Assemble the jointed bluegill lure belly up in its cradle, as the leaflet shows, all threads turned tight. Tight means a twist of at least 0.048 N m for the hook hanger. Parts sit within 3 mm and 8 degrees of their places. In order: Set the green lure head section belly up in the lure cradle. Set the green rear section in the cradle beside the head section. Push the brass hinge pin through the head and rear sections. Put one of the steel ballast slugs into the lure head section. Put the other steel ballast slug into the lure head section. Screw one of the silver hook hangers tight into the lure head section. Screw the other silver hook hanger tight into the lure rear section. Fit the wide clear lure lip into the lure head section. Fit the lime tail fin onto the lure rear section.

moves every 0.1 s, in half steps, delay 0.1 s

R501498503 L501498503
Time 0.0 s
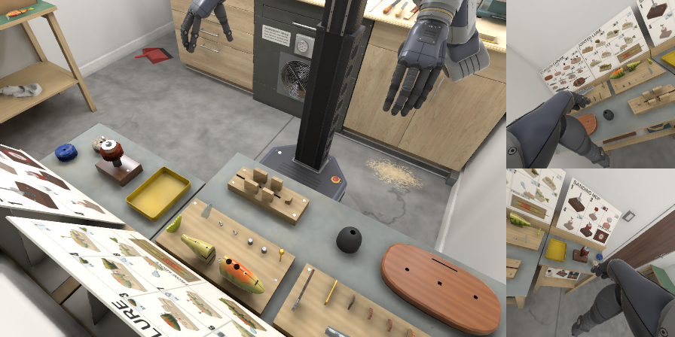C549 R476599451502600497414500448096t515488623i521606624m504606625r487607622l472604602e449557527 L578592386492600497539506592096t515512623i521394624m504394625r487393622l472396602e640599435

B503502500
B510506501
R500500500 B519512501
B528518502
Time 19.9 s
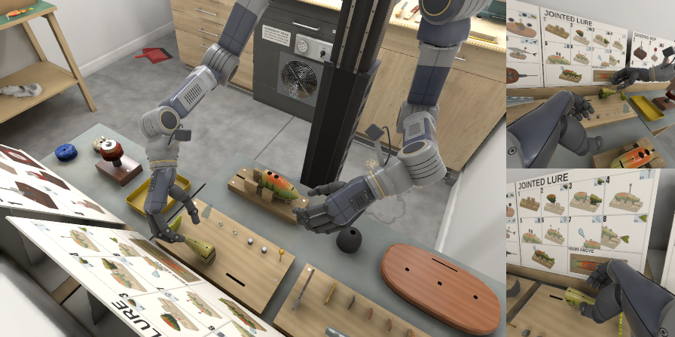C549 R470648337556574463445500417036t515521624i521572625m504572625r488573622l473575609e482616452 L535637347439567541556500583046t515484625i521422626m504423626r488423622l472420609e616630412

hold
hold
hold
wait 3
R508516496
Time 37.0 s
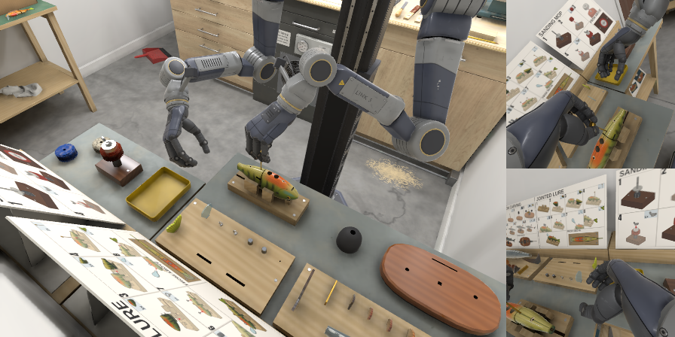C549 R470646391562567459445500416038t515520624i521573625m504573625r487574621l472576610e511631480 L510634384500600500590500544003t515464625i521445625m504447626r488452622l472450610e602620382

hold
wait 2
L506508502497500503500e515506507
L509516505496500507500e525514520
L508522507e525516527
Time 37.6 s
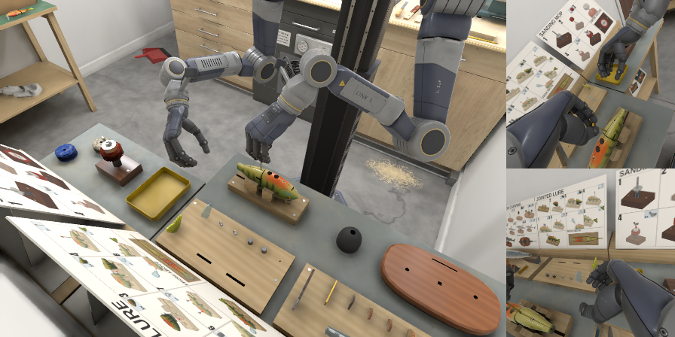C549 R470646391562567459445500416038t515520624i521573625m504573625r487574621l472576610e511631480 L510635383499600499590501544003t515464625i521445625m504447626r488452622l472450610e603620382

L505524504499500504500e518512522
L502528501
L502530501
L501528503
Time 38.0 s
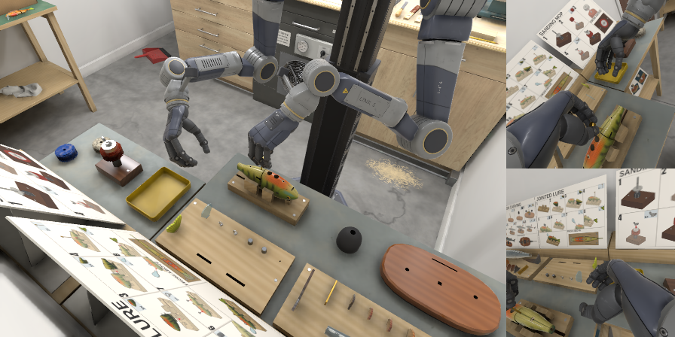C549 R470646391562567459445500416038t515520624i521573625m504573625r487574621l472576610e511631480 L511641384496600498590504544003t515464625i521445625m504447626r488452622l472450610e608624389

L501526503
L501526503
L502520501
L502510501
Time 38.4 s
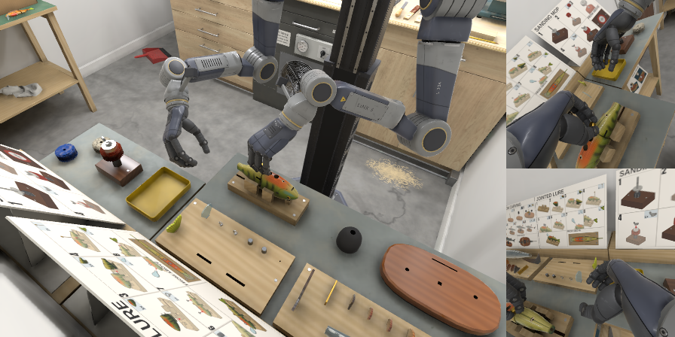C549 R470646391562567459445500416038t515520624i521573625m504573625r487574621l472576610e511631480 L511647384496600498590504544003t515464625i521445625m504447626r488452622l472450610e610625392

L504504501
hold
hold
Lt498494498i500502499m500505497
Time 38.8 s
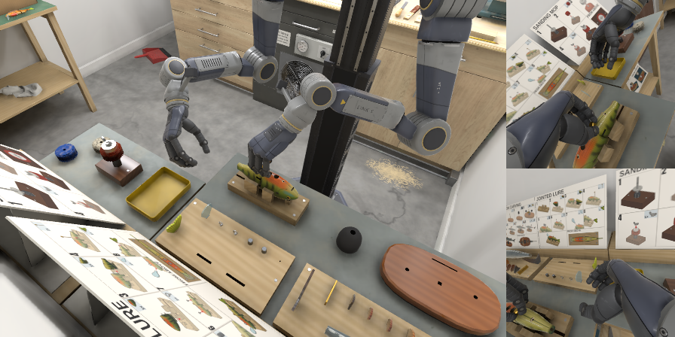C549 R470646391562567459445500416038t515520624i521573625m504573625r487574621l472576610e511631480 L511648384496600498590504544003t515464625i521445625m504447626r488452622l472450610e610626393

Lt499498499i500501500m500502499
Lt500501500i500499500m500499500r500499500l500499500
L502498501t500502500i500498500m500498500r500497500l500497500
Lt500503500i500496500m500496500r500496500l500496500
L502496501t500504500i500495500m500495500r500495500l500495500
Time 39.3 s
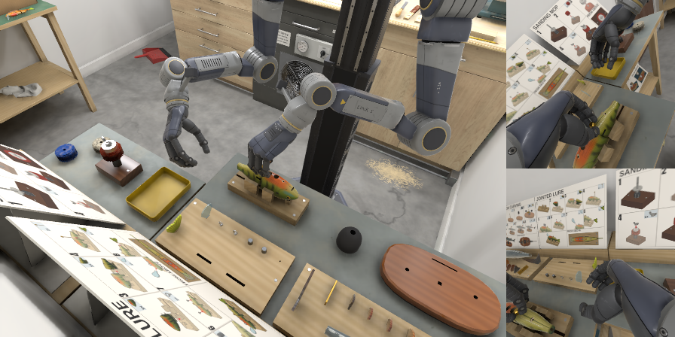C549 R470646391562567459445500416038t515520624i521573625m504573625r487574621l472576610e511631480 L511648384496600498590504544007t515466625i521443626m503445626r488450622l472448609e610626393

L502480501t500510500i500488500m501488500r500486500l500485500
L501464503t500513500i500485500m501484500r500481500l500480500
L501464503i500488500m500488499r500485500
L501474503i500494500m500492500r500491500l501490499
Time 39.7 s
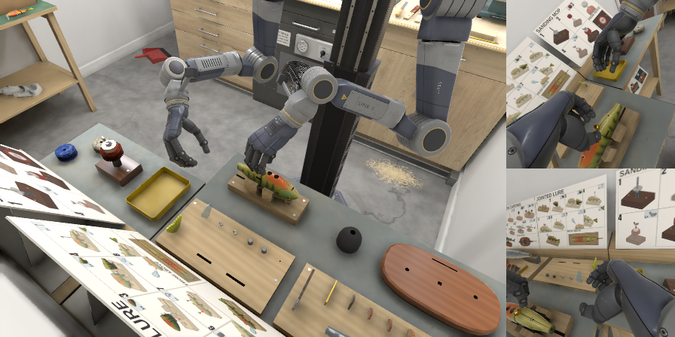C549 R470646391562567459445500416038t515520624i521573625m504573625r487574621l472576610e511631480 L511643384496600498590504544031t515477625i521430626m504431626r488434622l472431610e609625391

L501486503m500497500r500494500
Ll500498500
hold
Lt500499500
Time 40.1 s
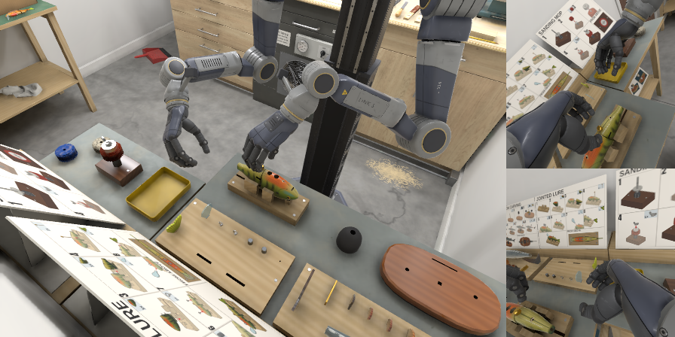C549 R470646391562567459445500416038t515520624i521573625m504573625r487574621l472576610e511631480 L511641384496600498589504544038t515480625i521427626m504427626r488426622l472424609e607624389

hold
Lt500503500i500495501m500504498r500501499
Lt500513501i498485502m500518487r500513494l501505499
Lt500524500i496474500m501528469r502530476l504522490
Lt500527498i495475497m502525459r502532456l507537470
Lt500521497i496483496m502513466r503520453l505530456
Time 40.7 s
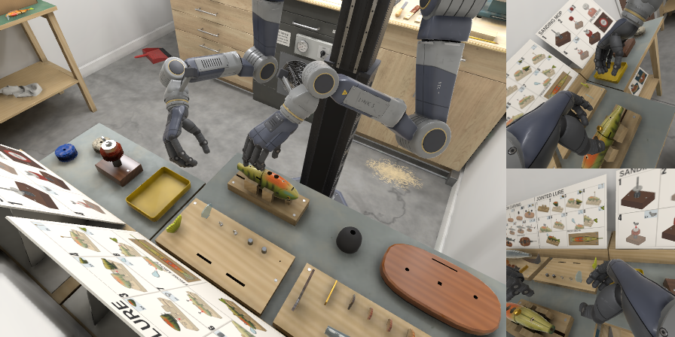C549 R470646391562567459445500416038t515520624i521573625m504573625r487574621l472576610e511631480 L511641384496600498590504544053t515496626i518406627m505450604r487449607l474439604e607624389

Lr502504471l504514464
Lm500501493r500500490
Lm500499495r500500498
L502498501r499500497l500499496
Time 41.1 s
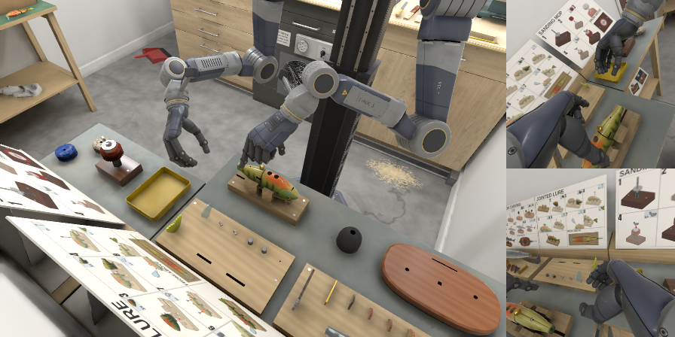C549 R470646391562567459445500416038t515520624i521573625m504573625r487574621l472576610e511631480 L511641384496600498590504544069t515512623i515398625m506458578r491460569l479462563e607624389

Lr500500498l500500498
Lr500500498l500500498
L506500495501496503500t500488502i500507501r500500499l500500499
L513500477510490507500t500483502i500512501
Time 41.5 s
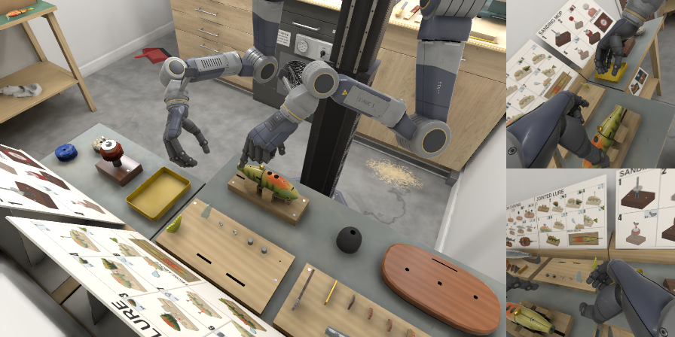C549 R470646391562567459445500416038t515520624i521573625m504573625r487574621l472576610e511631480 L511641384496600498589504545070t515512623i515398625m506456575r490460567l479461561e607624388

L524502455519482514500i500510500e536512532
L535504435527472521500t500489500e542516553
L540506424532466525500t500490500i500506499e536518566
L542506419533466527500t500489500i500510500e522516563
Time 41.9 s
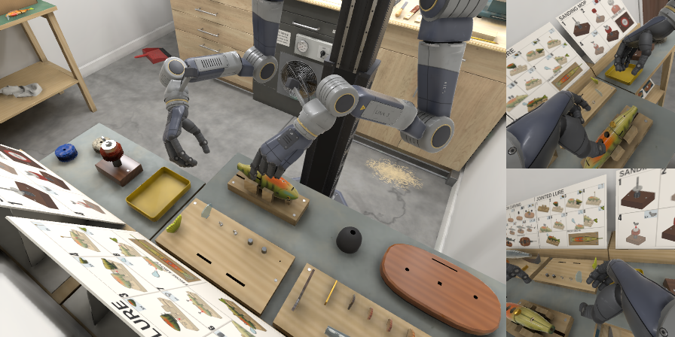C549 R470646391562567459445500416038t515520624i521573625m504573625r487574621l472576610e511631480 L516642373483598513580506560046t515494625i515410626m506456575r490460566l478461560e614627396

L540508418533466527500t500489500i500511500e512512548
L535516414535466530500t500491500i500511500e508506528
L523530411533472529500t500492500i500512500
L503552411529480528500t500491500i500512500
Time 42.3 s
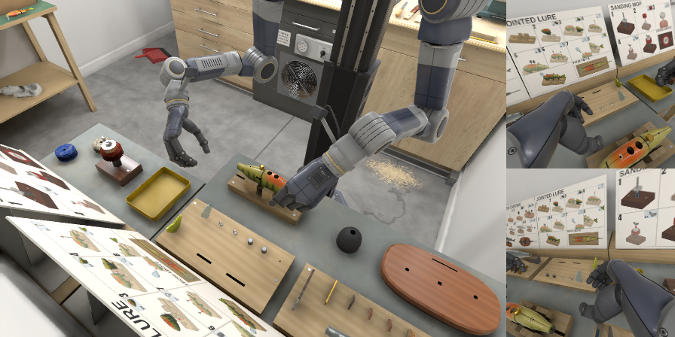C549 R470646391562567459445500416038t515520624i521573625m504573625r487574621l472576610e511631480 L523644355458585530561503579027t515482625i515423626m506456575r490460566l478461560e618629407

L482564417523488526500t500492500i500506500
L474566429516496522500t500496499i500504499
L475556444509498518500t500497499i500505499
L480538464505498512500i500502500
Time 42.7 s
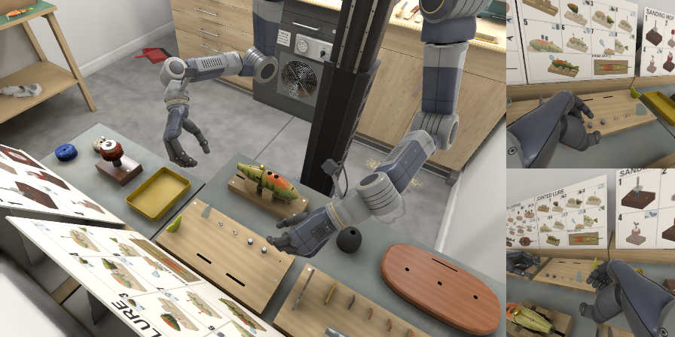C549 R470646391562567459445500416038t515520624i521573625m504573625r487574621l472576610e511631480 L518657338442571540556499583014t515474625i516433625m506456574r490460566l478461560e619626397

L486520483502498507500t500497499i500503499m500500499l500500499
L495508496t501493499i501506499m500500497r500500497l501500497
L499500502500500500500t500500501i500499500m500501500r500499500l501500500
Li499497501m500500501
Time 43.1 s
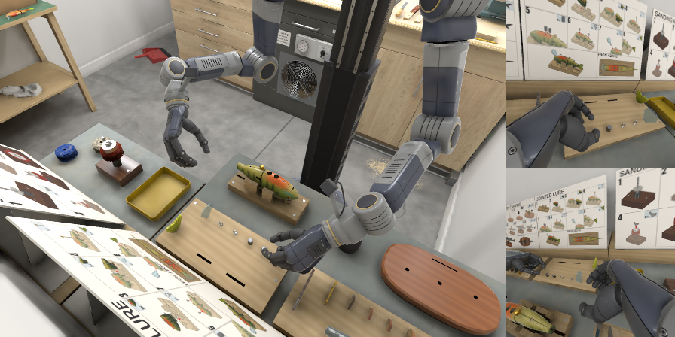C549 R470646391562567459445500416038t515520624i521573625m504573625r487574621l472576610e512631480 L516661334438567541555500584007t516469624i516438624m506456573r490460565l479461558e617625391

Lt499504501r500500502
hold
hold
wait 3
L501500504
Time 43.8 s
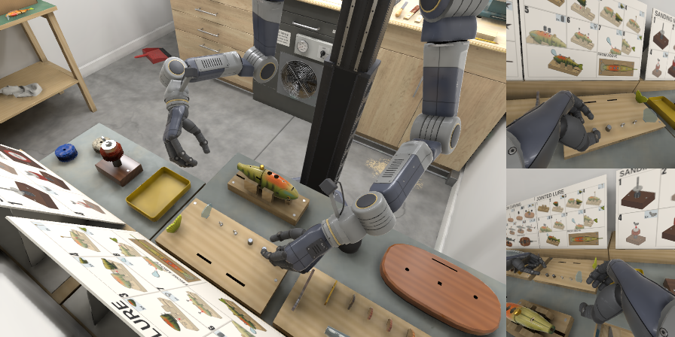C549 R470646391562567459445500416038t515520624i521573625m504573625r487574621l472576610e511631480 L516661334438567541555500584013t515473625i515434626m506456574r490460567l479461560e617625391

hold
hold
hold
L496518505
L491536508
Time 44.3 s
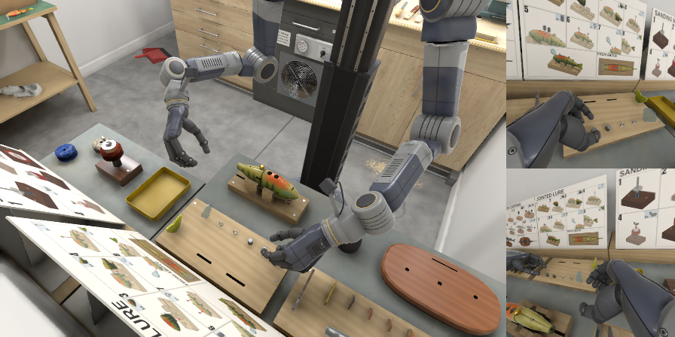C549 R470646391562567459445500416038t515520624i521573625m504573625r487574621l472576610e511631480 L516661335438567541555500584013t515473625i515434626m506456574r490460567l479461560e617625392

L491536508
L494524505
L499512504
L501504503
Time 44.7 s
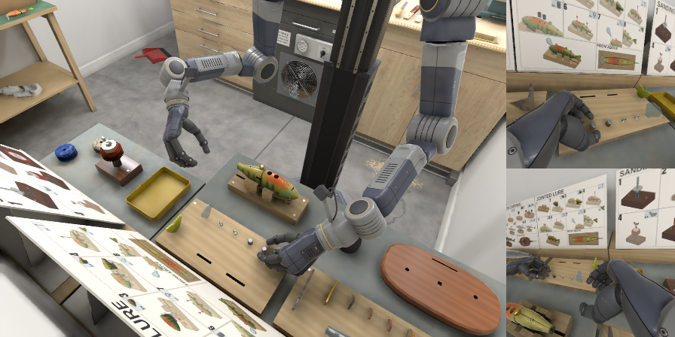C549 R470646391562567459445500416038t515520624i521573625m504573625r487574621l472576610e511631480 L514668336438567541555500583013t515473625i515434626m506456574r490460567l479461560e615625392

hold
hold
Lt500495500i500505500
Lt500494500
Lt500494500i500506500
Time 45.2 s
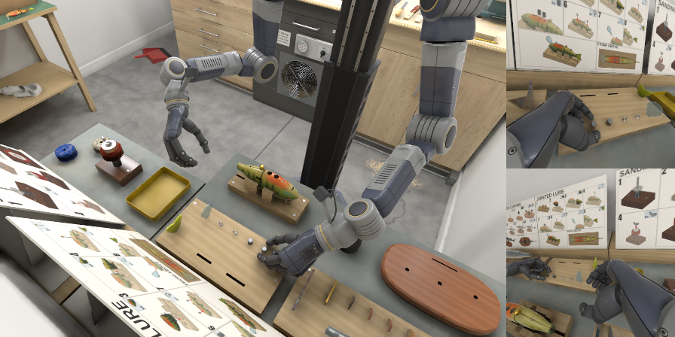C549 R470646391562567459445500416038t515520624i521573625m504573625r487574621l472576610e511631480 L514669336438567541555500584012t515472625i515434626m506456574r490460567l479461560e614625392

Lt500495500i501506500
Lt500495500i501506500
Lt500495500i501506500
Lt500497499i500504499r500500499
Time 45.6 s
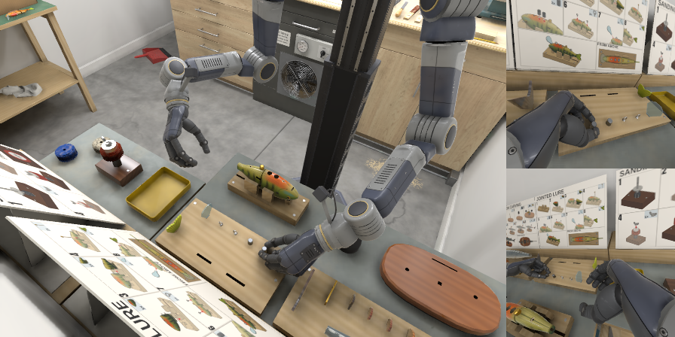C549 R470646391562567459445500416038t515520624i521573625m504573625r487574621l472576610e511631480 L514669336438567541555500584002t515465625i516441626m506456574r490460567l479461560e614625392

Lt501494497i501507497m500500497r500500497l500500498
Ll500500497
Lt500491498i501508498m500500497r500500497
Lm500500497r500500497l500500497
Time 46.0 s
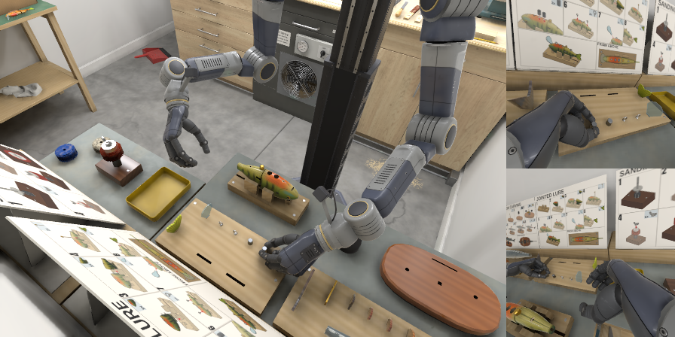C549 R470646391562567459445500416038t515520624i521573625m504573625r487574621l472576610e511631480 L514669336438567541555500584001t515465624i516442625m506456572r490460564l479461558e614625392

hold
Lt501492498m500500497r500500497l500499498
L501494503
L501474503i502509497m500500497r500499498l500499498
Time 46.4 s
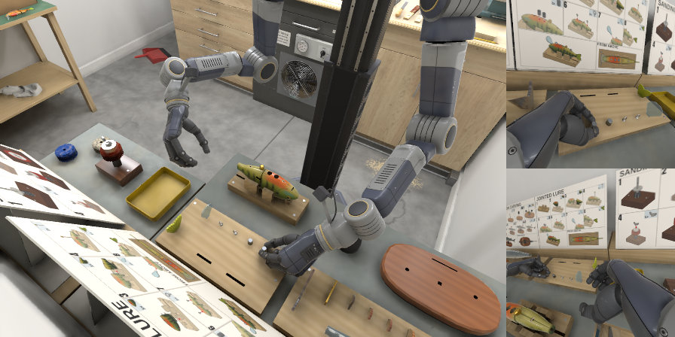C549 R470646391562567459445500416038t515520624i521573625m504573625r487574621l472576610e511631480 L514669336438567541555500584000t515464625i516442626m506456569r490460561l479461555e614625392

L502452507e513498498
L511438531
L520432556
L526434577
